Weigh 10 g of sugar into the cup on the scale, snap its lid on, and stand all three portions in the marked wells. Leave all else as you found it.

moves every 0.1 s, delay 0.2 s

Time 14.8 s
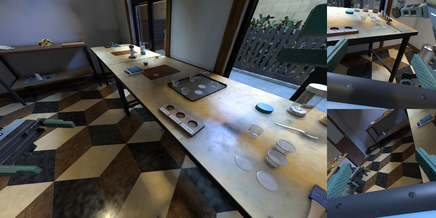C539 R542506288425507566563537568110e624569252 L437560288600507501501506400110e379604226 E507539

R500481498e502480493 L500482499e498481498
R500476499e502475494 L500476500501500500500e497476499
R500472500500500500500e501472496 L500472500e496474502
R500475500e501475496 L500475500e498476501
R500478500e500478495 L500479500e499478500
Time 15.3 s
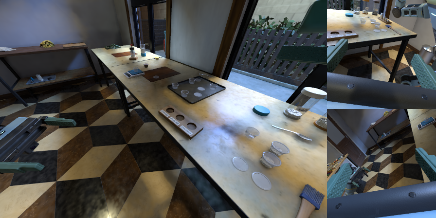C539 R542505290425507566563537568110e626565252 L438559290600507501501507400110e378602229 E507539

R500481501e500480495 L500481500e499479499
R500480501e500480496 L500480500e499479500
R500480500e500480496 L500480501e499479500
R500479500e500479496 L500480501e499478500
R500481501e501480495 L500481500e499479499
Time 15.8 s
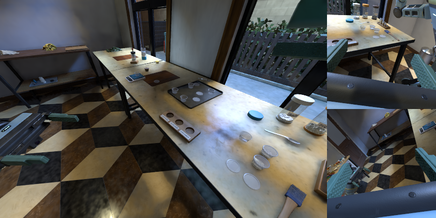C539 R543505293425506566563537568110e626565253 L438559293600507501501507400110e378602232 E507539

R500486501e501484493 L500485500499500500500e500481497
R501493501e501491494 Le500488497
R501499501e500497497
L500500500
hold
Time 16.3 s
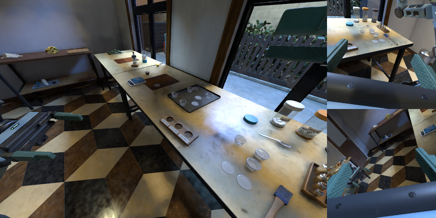C539 R543507296425507566563537568110e627568253 L438561296600507501501506400110e378604233 E507539

hold
hold
B502501500
B506503501
B513506502
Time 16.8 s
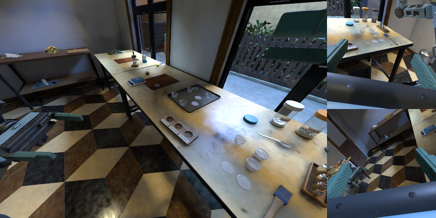C539 R543507296425506566563537568110e627568253 L438561296600507501501506400110e378603233 E507539

R499500502 B520509503
B526512503
B532515504
B537518505
B542520505
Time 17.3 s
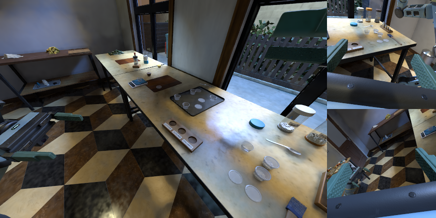C539 R543507296425506566563537568110e628568251 L438561296600507501501506400110e379603232 E507539

B547522506
B552524507
B556526507
B558528507
B560529508
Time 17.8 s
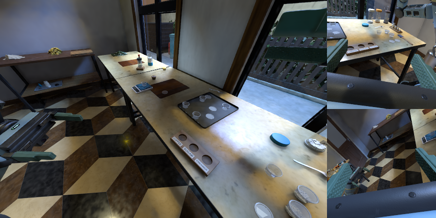C539 R543507296425506566563537568110e628568249 L438561296600507501501506400110e379603230 E507539

B563530509
B565531509
B566531508
B565531508
B565531508
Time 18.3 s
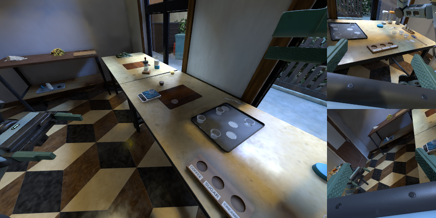C539 R543507296425507566563537568110e628568249 L438561296600507501501506400110e380603230 E507539

B563530508
B562529508
B559528508
B556527508
B552525507
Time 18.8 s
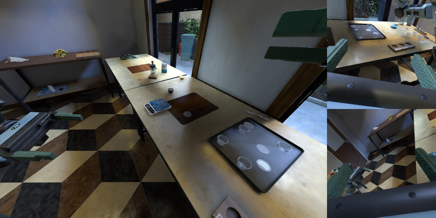C539 R543507296425507566563537568110e628568249 L438561296600507501501506400110e379603230 E507539

B549523506
B544520505
B539518505
B533515505
B527513504
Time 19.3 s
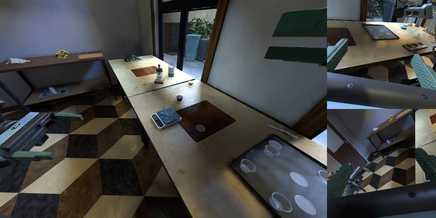C539 R543507296425507566563537568110e627568253 L438561296600507501501506400110e378603233 E507539

B521510503
B515507502
B508504501
B503502500
B502502498
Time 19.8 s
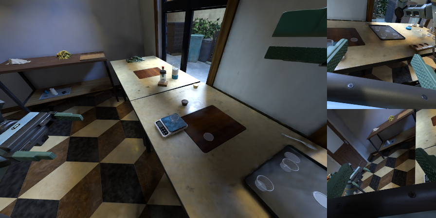C539 R543507296425507566563537568110e627568253 L438561296600507501500506400110e378603233 E507539

B505505495
B509508491
B512511489
B515514486
B518517483
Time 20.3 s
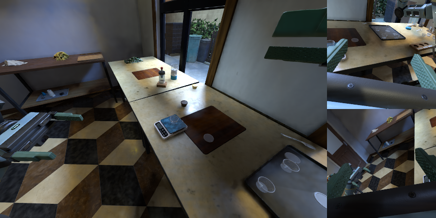C539 R543507296425506566563537568110e627568253 L438561296600507501501506400110e379603232 E507539

B522520480
B524522478
B527525476
B529527473
B531528471
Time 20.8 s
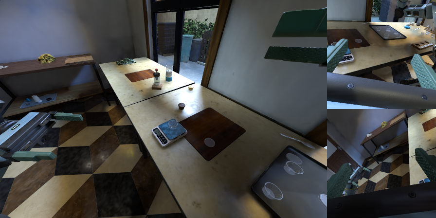C539 R543507296425506566563537568110e627568253 L438561296600507501501506400110e379603231 E507539

B533530469
B535532468
B537534466
B538535465
B540536463
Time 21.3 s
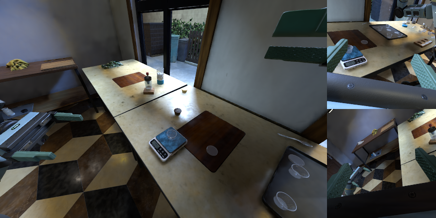C539 R543507296425506566563537568110e628568253 L438561296600507501501506400110e380603230 E507539

B541536462
B542537461
B542538462
B542538461
B543538461
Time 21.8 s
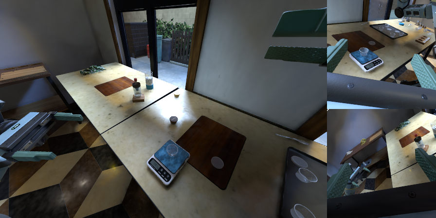C539 R543507296425506566563537568110e628568253 L438561296600507501500506400110e380603229 E507539

B543538461
B542538461
B541537462
B540536463
B539535464
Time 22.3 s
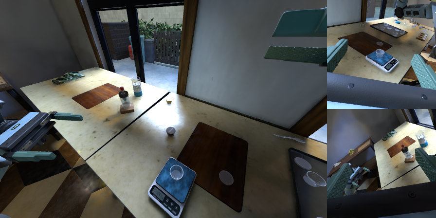C539 R543507296425506566563537568110e628568253 L438561296600507501500506400110e380603229 E507539

B537534466
B535532467
B534531469
B532529471
B529527473
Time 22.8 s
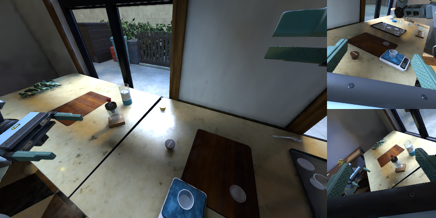C539 R543507296425506566563537568110e627568253 L438561296600507501500506400110e379603233 E507539

B527524475
B524522477
B521520480
B518517483
B516515486
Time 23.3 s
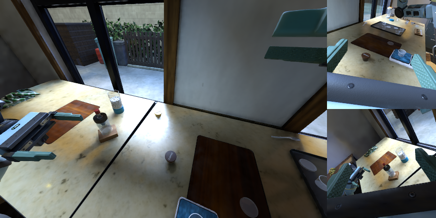C539 R543507296425506566563537568110e627568253 L438561296600507501500506400110e379603231 E507539

B512512488
B509509491
B506505494
B503502497
hold
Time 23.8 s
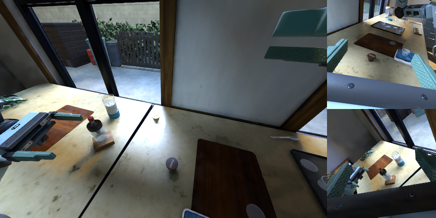C539 R543507296425507566563537568110e627568253 L438561296600507501500506400110e379603233 E507539

hold
hold
hold
hold
hold
L497501506500498501494
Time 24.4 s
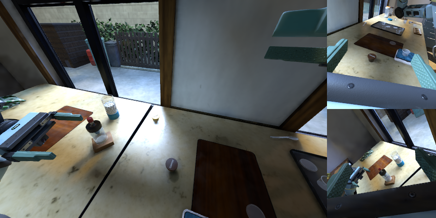C539 R543507296425506566563537568110e627568253 L438561296600507501501506400110e378603233 E507539

L494501515499494501500
L489502528498490502500
L485504539497486504500
L482505545497483505500
L480505548496482505500
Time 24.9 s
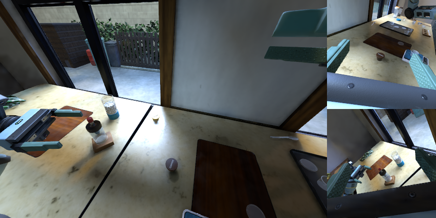C539 R543507296425506566563537568110e627568253 L434562307598510514514503401104e376600236 E507539

L479505549496481505500
L479504550497481505500
L479504549497481505500
L479503548497482505500
L478502548496482504500
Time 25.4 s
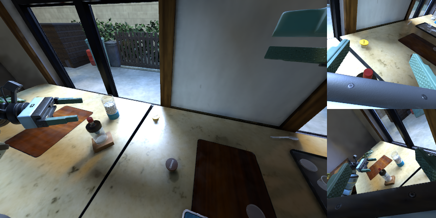C539 R543507296425506566563537568110e627568253 L423564333587521545546500411104e372592242 E507539

L477502548496481504500
L477502548497481505500e498484519
L479503545497482505500e501487520
L482511538497484504500
L485521530498488503500
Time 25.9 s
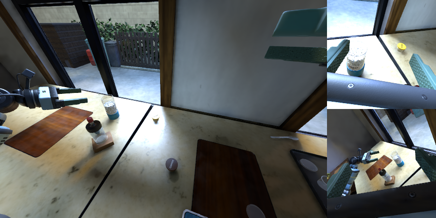C539 R543507296425506566563537568110e627568253 L411565358566531569572499431104e370583252 E507539

L492536518499493502500
L497547507
L499552501
L500547500500499500500
L501537499
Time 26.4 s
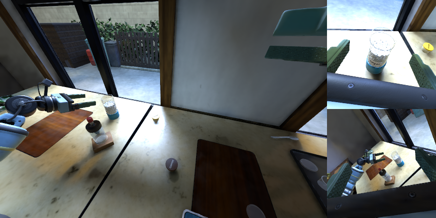C539 R543507296425506566563537568110e627568253 L407587367557534575580500440104e374589252 E507539

L501524499
L500511500
L500504500
hold
hold
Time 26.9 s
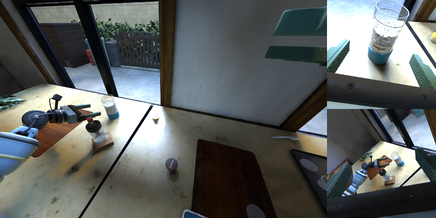C539 R543507296425506566563537568110e627568253 L407596367556534576580500440104e376594250 E507539

L504502504
L509505509
L517510517
L522513524500500500484
L525514527
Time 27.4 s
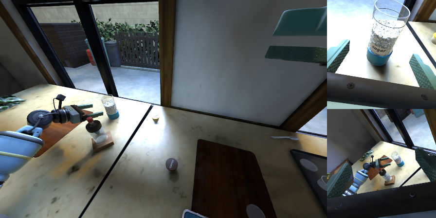C539 R543507296425506566563537568110e627568253 L413599372556534575580500440104e379595254 E507539

L523513527
L519512524
L516510521
L511507515
L507504509
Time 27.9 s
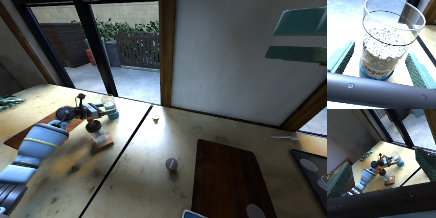C539 R543507296425506566563537568110e627568253 L423606385556534575580500440088e391597266 E507539

hold
hold
hold
L500500500500500500467
hold
hold
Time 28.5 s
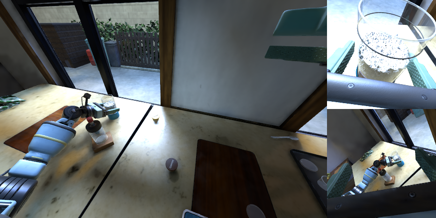C539 R543507296425506566563537568110e627568253 L424606387556534575580500440088e393597269 E507539

hold
hold
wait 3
L500495500
L500488500
L500475500e497494503
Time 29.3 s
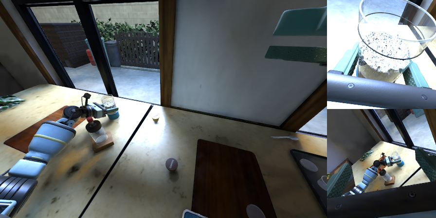C539 R543507296425506566563537568110e627568253 L424606387556534575580500440066e393597269 E507539

L502467499500501500500
L507460496500502500500
L512457493500504500500
L517454490501505500500
L521454488501506500500
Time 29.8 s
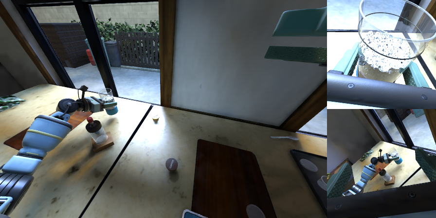C539 R543507296425506566563537568110e627568253 L426591386558534574579500439066e389591271 E507539

L526460485500508500500
L531468483500509500500
L536481480500510500500
L541491476500512500500
L543496474500513499500
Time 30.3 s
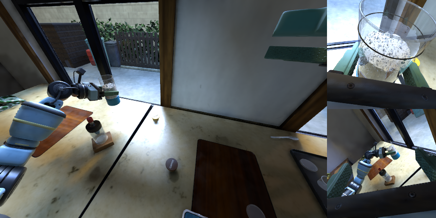C539 R543507296425506566563537568110e627568253 L442571377568535564568500427066e388586274 E507539

L541498476500513499500e511508503
L532499481500510500500
L521499488500506500500
L509498494500503500500
hold
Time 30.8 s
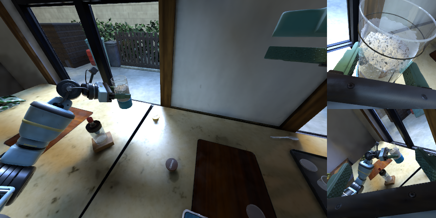C539 R543507296425506566563537568110e627568253 L461570366580535550553500415066e392589275 E507539

hold
hold
B499500499
B493502493
L500499499 B482507481
B470512467
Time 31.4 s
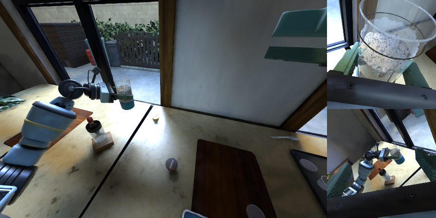C539 R543507296425507566563537568110e627568252 L461570365580535549552500415066e393589275 E507539

B459517455
B450521446
B445524440
B443525437
B444524438
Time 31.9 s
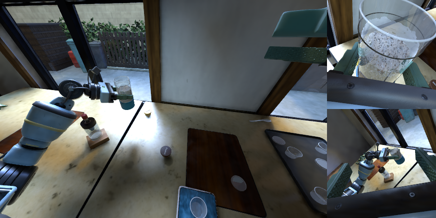C539 R543507296425506566563537568110e627568253 L462570365580535549552500415066e392589275 E507539

B448522442
B455519450
B464515460
B475511472
B487505485
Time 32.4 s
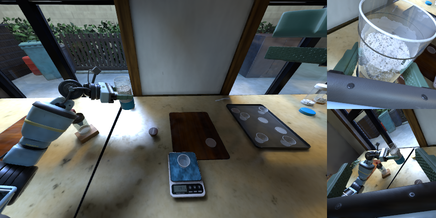C539 R543507296425506566563537568110e627568250 L462570365580534549552500415066e393589276 E507539

hold
hold
hold
hold
hold
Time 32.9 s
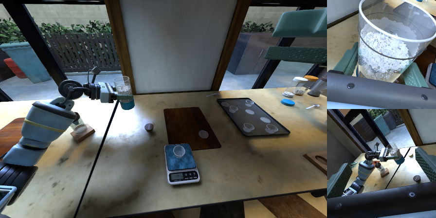C539 R543507296425506566563537568110e627568253 L461570365580535549552500415066e392589275 E507539

hold
hold
hold
hold
Le494495499
Le486486498
